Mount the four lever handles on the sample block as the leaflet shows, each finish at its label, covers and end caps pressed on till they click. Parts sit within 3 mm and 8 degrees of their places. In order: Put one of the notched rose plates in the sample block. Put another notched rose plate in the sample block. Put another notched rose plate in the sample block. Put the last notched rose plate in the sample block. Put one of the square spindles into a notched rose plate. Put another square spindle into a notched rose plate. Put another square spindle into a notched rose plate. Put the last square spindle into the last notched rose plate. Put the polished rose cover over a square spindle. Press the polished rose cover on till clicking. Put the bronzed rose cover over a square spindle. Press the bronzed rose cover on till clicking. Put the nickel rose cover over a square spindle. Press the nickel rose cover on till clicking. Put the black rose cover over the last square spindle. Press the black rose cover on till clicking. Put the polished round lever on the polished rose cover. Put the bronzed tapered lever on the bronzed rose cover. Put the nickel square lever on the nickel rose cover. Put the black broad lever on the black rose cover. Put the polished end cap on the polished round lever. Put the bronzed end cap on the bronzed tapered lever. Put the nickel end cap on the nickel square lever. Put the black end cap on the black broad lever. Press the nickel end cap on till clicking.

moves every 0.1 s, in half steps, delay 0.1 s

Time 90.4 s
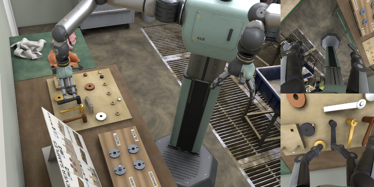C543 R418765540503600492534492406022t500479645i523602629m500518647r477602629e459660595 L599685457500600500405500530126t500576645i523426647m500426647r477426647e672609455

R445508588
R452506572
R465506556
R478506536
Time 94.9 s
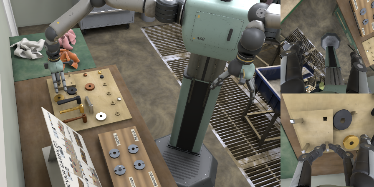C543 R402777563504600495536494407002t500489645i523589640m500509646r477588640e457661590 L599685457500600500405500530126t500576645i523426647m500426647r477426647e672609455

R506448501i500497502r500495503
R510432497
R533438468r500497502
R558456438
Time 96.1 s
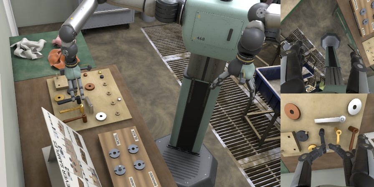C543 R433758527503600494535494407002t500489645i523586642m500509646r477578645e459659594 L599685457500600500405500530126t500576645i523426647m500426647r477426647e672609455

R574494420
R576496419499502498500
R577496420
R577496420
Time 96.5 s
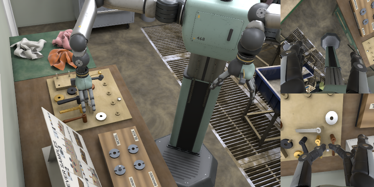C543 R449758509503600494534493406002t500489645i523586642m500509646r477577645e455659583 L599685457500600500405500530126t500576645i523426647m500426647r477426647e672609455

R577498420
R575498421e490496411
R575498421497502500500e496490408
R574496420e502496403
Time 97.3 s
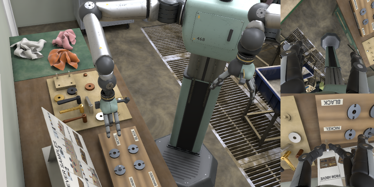C543 R481758473503600493533492406002t500489645i523586642m500509646r477577645e454659545 L599685457500600500405500530126t500576645i523426647m500426647r477426647e672609455

R574502423498502501500
R577502420e544504398
R577504423e551502400
R574504423
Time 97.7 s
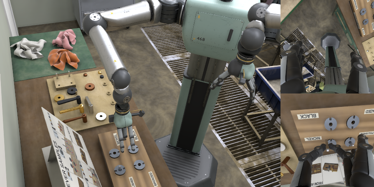C543 R496759456502600493532493406002t500489645i523586642m500509646r477577645e462660523 L599685457500600500405500530126t500576645i523426647m500426647r477426647e672609455

R575506421
R572508427497500500500
R559512442
R541518459
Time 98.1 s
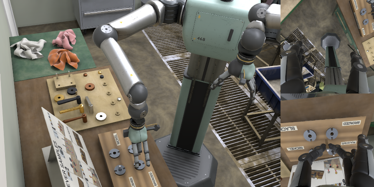C543 R512761438503600492532492406002t500489645i523586642m500509646r477577645e474663505 L600685457500600500405500530126t500576645i523426647m500426647r477426647e672609455

R521520481
R505520496
R500514503
R500508503
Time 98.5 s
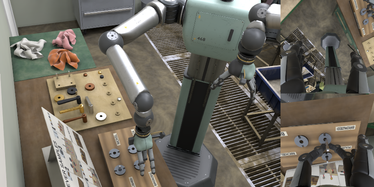C543 R515766434503600492532492406002t500489645i523586642m500509646r477577645e480666499 L600685457500600500405500530126t500576645i523426647m500426647r477426647e672609455

R500502503
R500500503500502500500
hold
hold
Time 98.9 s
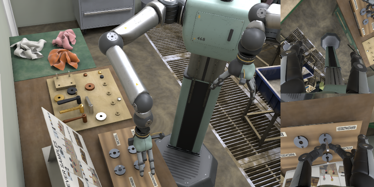C543 R515767434503600492532492405002t500489645i523586642m500509646r477577645e480667499 L600685457500600500405500530126t500576645i523426647m500426647r477426647e672609455

hold
hold
hold
R500498503
hold
R500498503
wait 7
R500502503500498500500
R499506506
R499508506
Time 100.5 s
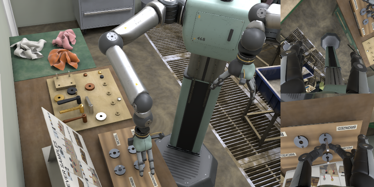C543 R515767434503600492532492406002t500489645i523586642m500509646r477577645e480667499 L600685457500600500405500530126t500576645i523426647m500426647r477426647e672609455

R500510503
R501512502
R503512503e510502490
R503506503m500480490
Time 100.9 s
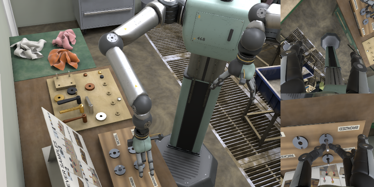C543 R515769435503600492532492406002t500489645i523586642m500509646r477577645e480668499 L600685457500600500405500530126t500576645i523426647m500426647r477426647e672609455

hold
hold
R500506503
R500516503
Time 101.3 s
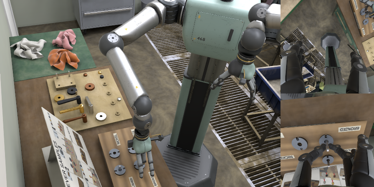C543 R515771435503600492532492406002t500489645i523586642m500509646r477577645e480668499 L600685457500600501405500530126t500576645i523426647m500426647r477426647e672609455

R501522502
R501520502
R501512502
R501506502
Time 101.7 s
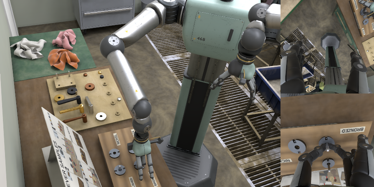C543 R515775435503600492532492406002t500489645i523586642m500509646r477577645e481670498 L600685457500600501405500530126t500576645i523426647m500426647r477426647e672609455

hold
hold
hold
Rt500509496m500485493
Rt500503499m500495498
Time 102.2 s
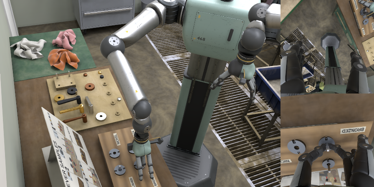C543 R515775435503600492532492406002t500489645i523586642m500509646r477577645e481671498 L600685457500600500405500530126t500576645i523426647m500426647r477426647e672609455

Rt500499500m500501500
hold
Rt500499500
Rt500498500m500500499
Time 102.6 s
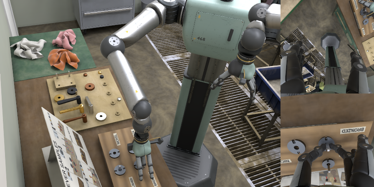C543 R515775435503600492532492406005t500488644i523586642m500512647r477577645e481671498 L600685457500600501405500530126t500576645i523426647m500426647r477426647e672609455

Rt500496500m500502499
Rt500492501i500505496m500506500r500508496
Rt500491501i500509494r500517491
Rt500491501i500513490m500503500r500517491
Rt500492501i500510492r500513491
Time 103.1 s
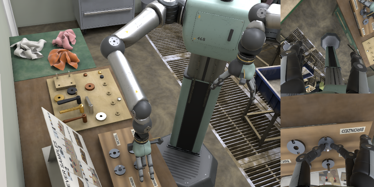C543 R515776435503600492532492406015t500484644i523592638m500517647r477589639e482671498 L600685457500600501405500530126t500576645i523426647m500426647r477426647e672609455

Rt500493502i500504496r500509492
Rt500494502i500508493r500507494
hold
Ri500507494r500503498
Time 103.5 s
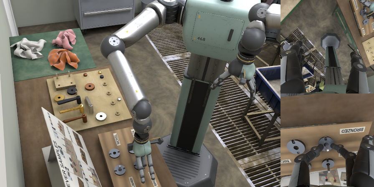C543 R515775434503600492532492406018t500481644i523598633m500516646r477601631e482671498 L600685457500600500405500530126t500576645i523426647m500426647r477426647e672609455

R499500506t500493501m500502500
R499488506t500493502i500502498
R498472504
R495452509t500501500
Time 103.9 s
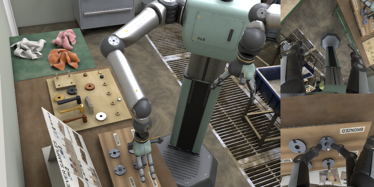C543 R515774435503600492532492406025t500476646i523602630m500518646r477603629e481670498 L600685457500600501405500530126t500576645i523426647m500426647r477426647e672609455

R488442523t500504499
R467456552t500505499
R446474577e440478566
R436488590
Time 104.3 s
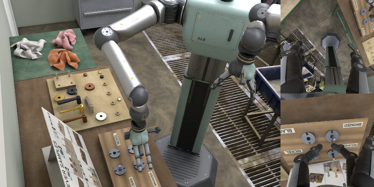C543 R510764443502600492532492406022t500478645i523601631m500518646r477603629e474665504 L600685457500600501405500530126t500576645i523426647m500426647r477426647e672609455

R436492593
R437496591
R437496591501498502500
R439496590
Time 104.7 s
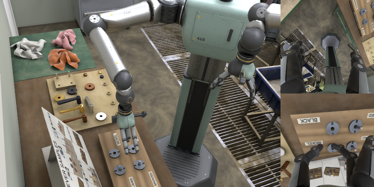C543 R496763462503600492533491406021t500479645i523601631m500518646r477602629e461663524 L599685457500600501405500530126t500576645i523426647m500426647r477426647e672609455

R439496590e468488595
R437498591
R437498591
R439500593
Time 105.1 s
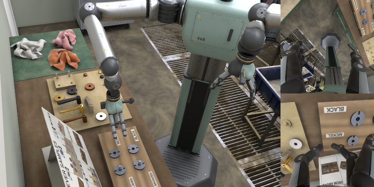C543 R482763482503600492533491406021t500479645i523601631m500518646r477602629e454661546 L599685457500600501405500530126t500576645i523426647m500426647r477426647e672609455

R439498590
R437498591
R439498593
R439498590
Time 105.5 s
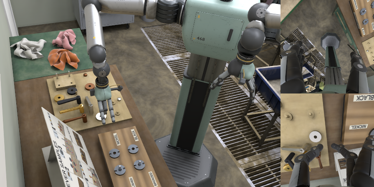C543 R468763502503600492533491406021t500479645i523601631m500518646r477602629e453660570 L599685457500600501405500530126t500576645i523426647m500426647r477426647e672609455

R439500590503498500500
R439500593
R439500590e529498577
R439502593e532500575
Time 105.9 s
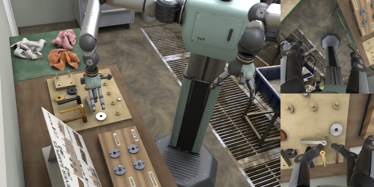C543 R455763522503600492534492406021t500479645i523601631m500518646r477602629e458659591 L599685457500600501405500530126t500576645i523426647m500426647r477426647e672609455

R440502592e531500565
R440500592
R437502591
R439502590
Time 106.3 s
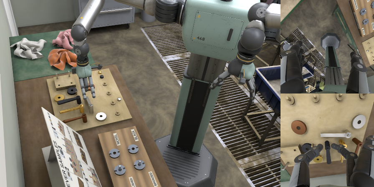C543 R441764542503600492534492406021t500479645i523601631m500518646r477602629e465659606 L599685457500600500405500530126t500576645i523426647m500426647r477426647e672609455

R440502592
R439504590e516498523
R439504593e512500518
R442506590501498502500e505496509
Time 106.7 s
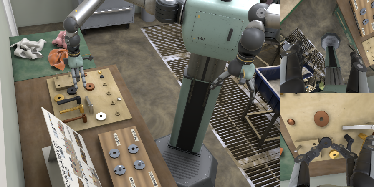C543 R427765561503600492534491406021t500479645i523601631m500518646r477602629e469657613 L599685457500600501405500530126t500576645i523426647m500426647r477426647e672609455

R444506586e498496501
R452506572e496500495
R464506554
R478506536
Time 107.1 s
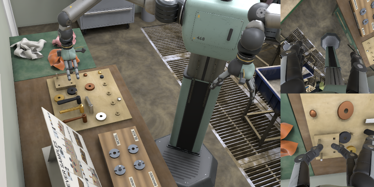C543 R416767579503600492535492407021t500479645i523601631m500518646r477602629e470656614 L599685457500600500405500530126t500576645i523426647m500426647r477426647e672609455

R486506524
R496504514
R499502508
hold
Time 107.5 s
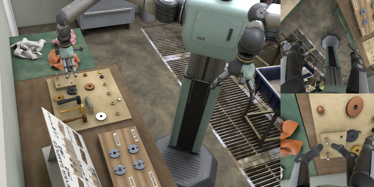C543 R413769583503600492535492407021t500479645i523601631m500518646r477602629e469657613 L599685457500600501405500530126t500576645i523426647m500426647r477426647e672609455

hold
R503498500
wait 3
R503498500
R504498499
hold
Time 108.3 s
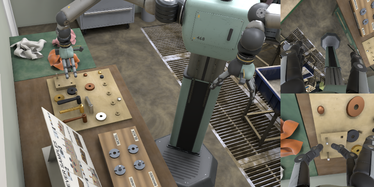C543 R413769583503600493535492407021t500479645i523601631m500518646r477602629e469657613 L599685457500600500405500530126t500576645i523426647m500426647r477426647e672609455

hold
hold
R503512503502500499500
R503526503
R501528502
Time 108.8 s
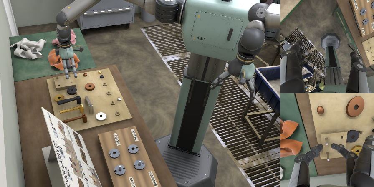C543 R413770583503600493535492407021t500479645i523601631m500518646r477602629e469657612 L599685457500600500405500530126t500576645i523426647m500426647r477426647e672609455

R503524500
R503518500
R503510500
hold
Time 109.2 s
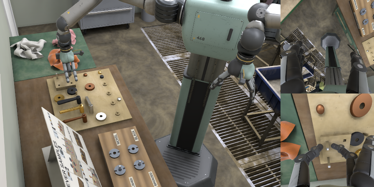C543 R413776583504600493535493407021t500479645i523601631m500518646r477602629e467658609 L599685457500600501405500530126t500576645i523426647m500426647r477426647e672609455

hold
Rt500502500i500502498m500499500
Rt500505500m500495500
Rt500505500
Rt500505500m500495500
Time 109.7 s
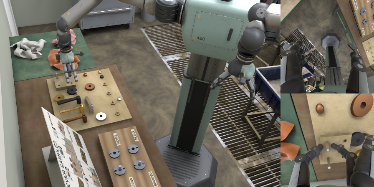C543 R413777583503600493535492407018t500481645i523600631m500517646r477602629e467659609 L599685457500600500405500530126t500576645i523426647m500426647r477426647e672609455

Rt500505500m500495500
Rt500505500m500495500
Rt500505500m500495500
Rt500505500m500498500
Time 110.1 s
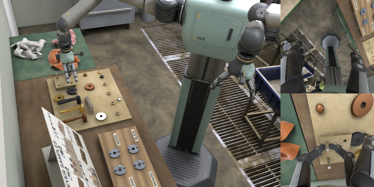C543 R413777583503600493535493407007t500487645i523600631m500511647r477602629e467659609 L599685457500600500405500530126t500576645i523426647m500426647r477426647e672609455

Rt500504498i500502498m500493497
Rt500508496i500499501m500486493r500497503
Rt500511494i500495504m500480490r500493506
Ri500493505r500493506
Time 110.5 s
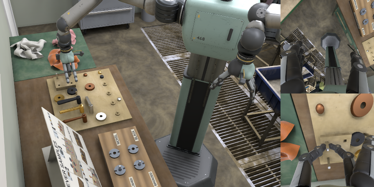C543 R413777583503600493535493407004t500489645i523600632m500510646r477602630e467659609 L599685457500600500405500530126t500576645i523426647m500426647r477426647e672609455

Rt500512495i500493505m500481491r500493505
Ri500493505r500493505
Ri500493504r500494504
Ri500493504r500493504
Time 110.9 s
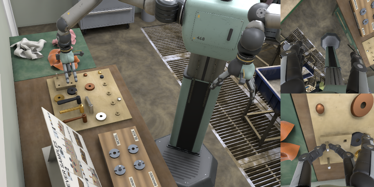C543 R413777583503600493535493407002t500489645i523592638m500509646r477593637e467659609 L599685457500600500405500530126t500576645i523426647m500426647r477426647e672609455

R501486502i500494503r500493504
R503472500i500494503r500494504
R506450498i500494503r500494503
R511434488i500494503e514488524
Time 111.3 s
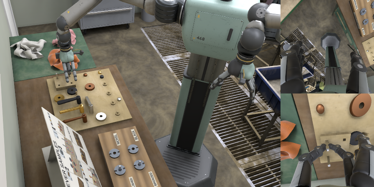C543 R413774583503600493535493407002t500489645i523583642m500509646r477585642e467658610 L599685457500600500405500530126t500576645i523426647m500426647r477426647e672609455

R527446457
R547468421r500497501
R556482404
R556488401500502500500
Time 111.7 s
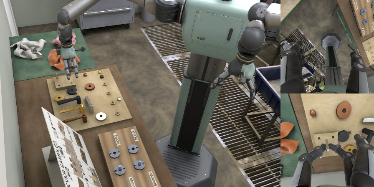C543 R418763574503600493535493407002t500489645i523578645m500509646r477580644e470656614 L600685458500600500405500530126t500576645i523426647m500426647r477426647e672609455

R554490405
R556492404e481512469
R557492405e476512463
R559492404e475510456
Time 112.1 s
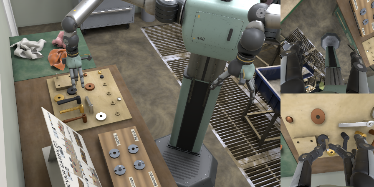C543 R430762552503600494534493406002t500489645i523578645m500509646r477579645e467657610 L599685457500600501405500530126t500576645i523426647m500426647r477426647e672609455

R558492402
R556494404499500498500
R558494402
R557496405497500500500
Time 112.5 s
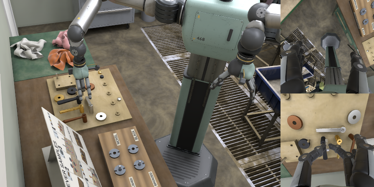C543 R441760531503600494534493406002t500489645i523578645m500509646r477579645e461659599 L599685457500600500405500530126t500576645i523426647m500426647r477426647e672609455

R556496404
R557494405
R559494404
R559496404500502500500
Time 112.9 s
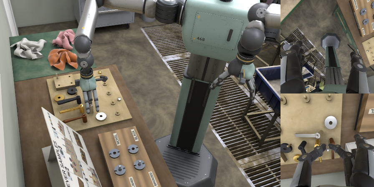C543 R453760509503600493534492406002t500489645i523578645m500509646r477579645e455660582 L599685457500600500405500530126t500576645i523426647m500426647r477426647e672609455

R556498404e490500398
R556498404e497496394
R558498402497500500500
R557500405
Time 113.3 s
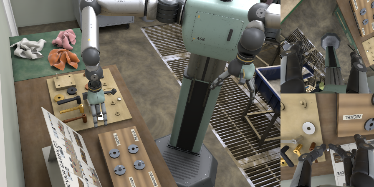C543 R465760488503600493533493406002t500489645i523578645m500509646r477579645e453660559 L599685457500600500405500530126t500576645i523426647m500426647r477426647e672609455

R559500407
R559500404
R559504404
R557506408e539504399
